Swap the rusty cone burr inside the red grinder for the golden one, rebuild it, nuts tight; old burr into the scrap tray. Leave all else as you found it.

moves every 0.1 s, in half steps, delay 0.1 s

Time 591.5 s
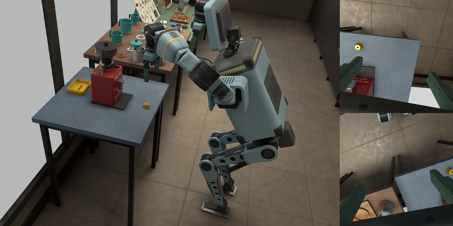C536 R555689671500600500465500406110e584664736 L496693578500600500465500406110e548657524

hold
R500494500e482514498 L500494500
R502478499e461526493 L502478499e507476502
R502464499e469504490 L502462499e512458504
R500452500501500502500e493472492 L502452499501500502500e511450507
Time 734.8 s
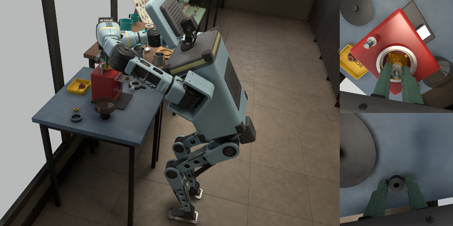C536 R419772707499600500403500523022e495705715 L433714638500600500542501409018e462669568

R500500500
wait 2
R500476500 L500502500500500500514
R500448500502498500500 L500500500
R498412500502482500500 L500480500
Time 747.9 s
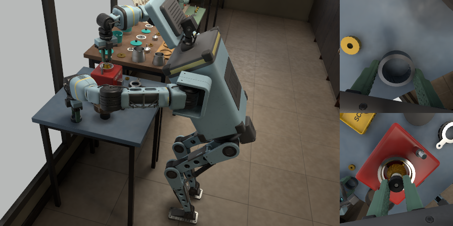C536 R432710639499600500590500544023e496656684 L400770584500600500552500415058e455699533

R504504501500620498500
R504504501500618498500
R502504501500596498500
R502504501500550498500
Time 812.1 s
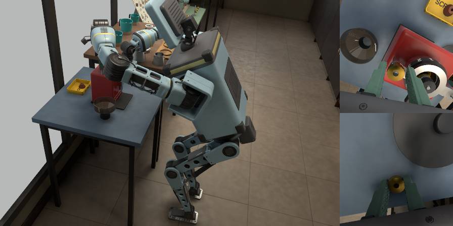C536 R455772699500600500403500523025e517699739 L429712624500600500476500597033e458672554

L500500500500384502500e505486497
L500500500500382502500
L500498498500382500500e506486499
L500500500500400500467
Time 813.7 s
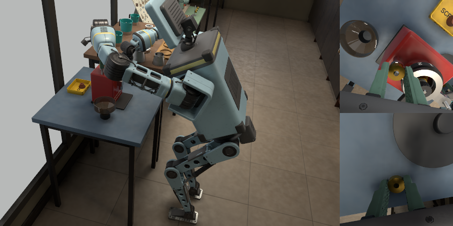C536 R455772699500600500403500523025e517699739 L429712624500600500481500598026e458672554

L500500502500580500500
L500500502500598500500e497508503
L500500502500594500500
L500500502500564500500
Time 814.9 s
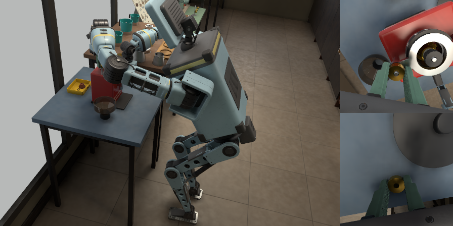C536 R455773699500600500403500523025e517699739 L429712624500600501583500556025e457676554

hold
hold
L500500500500504500500
hold
R500496500 L500500500500504500514
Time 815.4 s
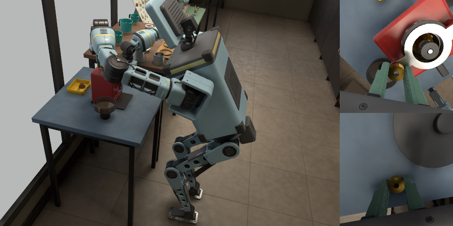C536 R455772699500600500403500523025e517699739 L429712624500600500589500545025e457676555

R500476500
R500450500500496500500 L500496500
R500418500500478500500 L502478500
R500390500500456500500e509450502 L503462495500498500489e503492503
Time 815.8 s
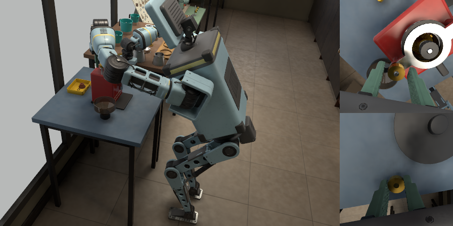C536 R455762699500600500401500516025e519695740 L429710624500600500590500543039e457675555

R496374493500440500500e503444497 L504466474500488500500e505480478
R492370483500428500500e495446489 L506484447500476500500e504484446
R486374468502422500500e482448476 L510518420500462500500e500506412
R481376455502416500500e469448464 L513550400500448500500e501528391
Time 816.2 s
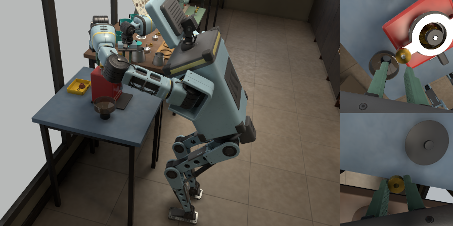C536 R453734695500600500406500466025e518683738 L431707614500600500581500558028e458673545

R473386437502414500500e457452451 L515566392500438500500e508532385
R467398423500414500500e448458438 L516568393500434498500
R462412410500418500500e441462424 L516568395502434500500
R458424401500422500500e440464412 L516574402500434500500
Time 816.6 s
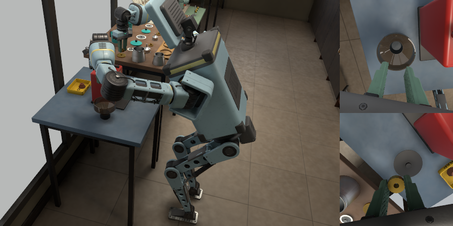C536 R446711679500600500445500416025e507673724 L434722590499600500545500589028e461681519

R456438393500428502500e440470401 L510590432500440498500
R457450395500436502500e449474399 L506602464500448498500
R464464418500454500500 L503586487500464500500
R476474444500474500500 L500558498500480500500
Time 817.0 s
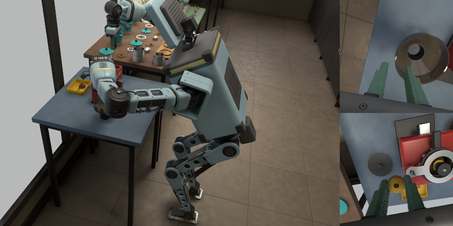C536 R438700658501600500489500401025e496667703 L436741580500600500508500600028e465690509

R490488474500488502500 L500528502500490500500
L500508502
hold
hold
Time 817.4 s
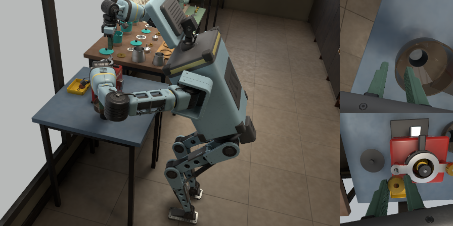C536 R436698654500600500494500400025e494666699 L436745580500600500503500600028e464692509

hold
L500500500
R500512500 L500510500
R500530498 L500526500
R498540499498494500500 L498534500
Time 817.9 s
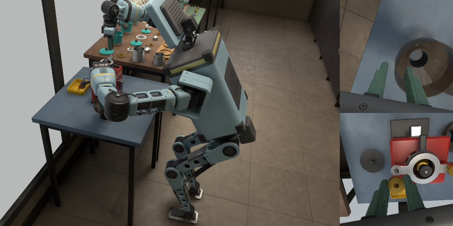C536 R436701654500600500494500400025e494668700 L436748580500600500504500600028e464693509

R500536500498486500500 L498534500
R500528500500468500500 L500526500
R500520500500446500500 L502518500
R500514500500434500500
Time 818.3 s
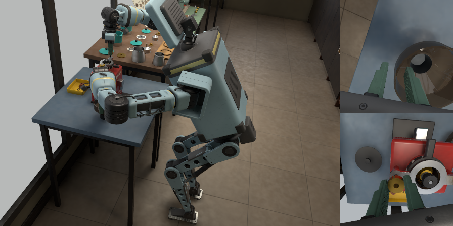C536 R436708654500600500519500402025e493672702 L436753580500600500504500600028e464696509

R500512502500436500500 L500502500
R500510500500452500500
R500512500502476500500 L500500500
R500510500 L500500500500502500472
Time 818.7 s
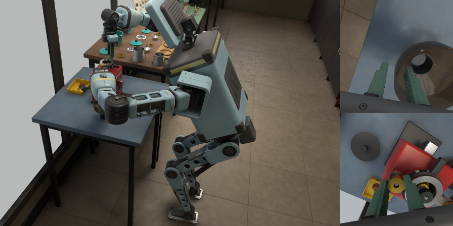C536 R436710654500600500551500414025e493675703 L436754580500600500503500600028e464696509

hold
hold
hold
hold
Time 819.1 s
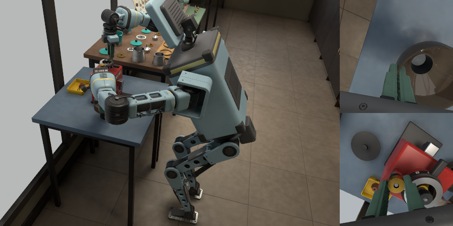C536 R436710654500600500552500414025e493675703 L436754580500600500504500600001e464696509

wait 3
R500506500500550500500e505492503
R500508500500600500500
R500508500500620500500
R500508500500622498500
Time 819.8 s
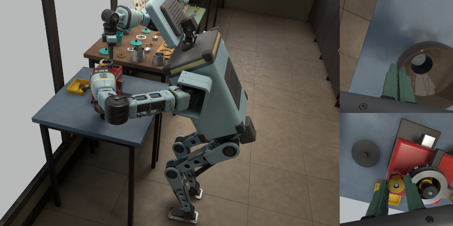C536 R436710654500600500508500400025e493673703 L436754580500600500504500600001e464696509

R500508500500622498500e504488499
R500508500500622498500e506486501
R500508500498622499500e505490503
R500508500500622498500e506488501
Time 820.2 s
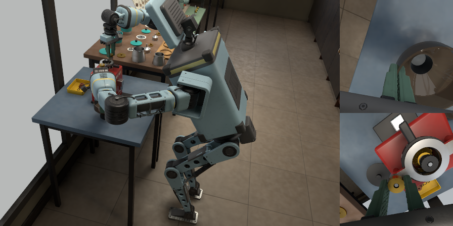C536 R436710654500600500427500432025e494670703 L436754580500600500504500600001e464696509

R500508500500620498500
R500508500500622500500
R500508500500622500500
R500508500500622498500
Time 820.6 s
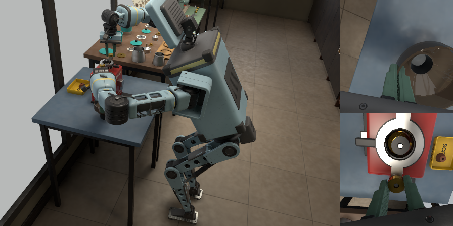C536 R436710654500600500401500514025e495667702 L436754580500600500504500600001e464696509

R500508500500622498500e507482496
R500510500500622500500e507480496
R500510500500622498500e507482494
R500510500500620498500
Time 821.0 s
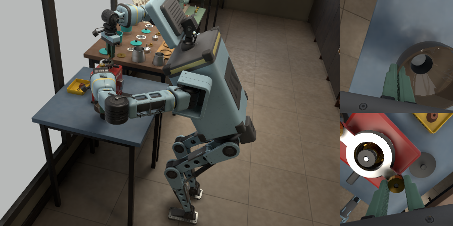C536 R436710654499600500450499586025e497662701 L436754580500600500504500600001e464696509

R500510500500620498500
R502510500500622498500
R502510500500622498500
R502510500500622498500e508480490
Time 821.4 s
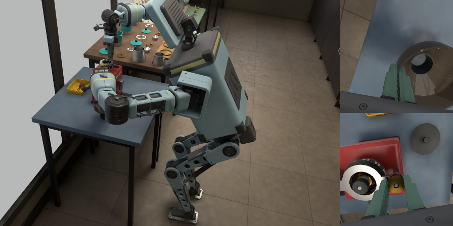C536 R436710654499600500536500593025e498659699 L436754580500600500504500600001e464696509

R502510500500622498500e509478487
R502510500500622498500e507480488
R502512500500622498500e507480488
R502512501500622498500e509478486
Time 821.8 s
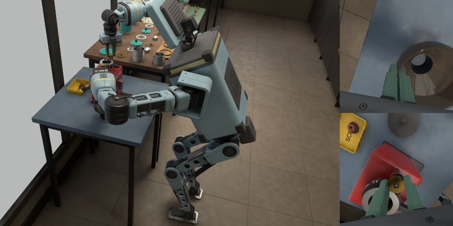C536 R436710654499600500595500531025e500654696 L436754580500600500504500600001e464696509

R502512501500622498500
R502512501500614498500
R502512501500572498500
R502512501500528498500
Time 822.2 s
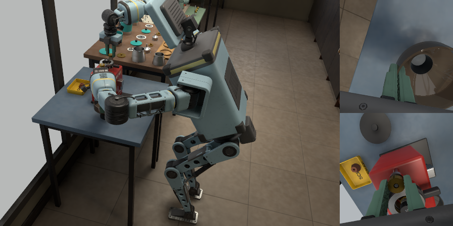C536 R436710654499600500587501451025e502650693 L436754580500600500504500600001e464696509

hold
hold
R502512500501450498510e488526517
R502510500501400498507e484538526
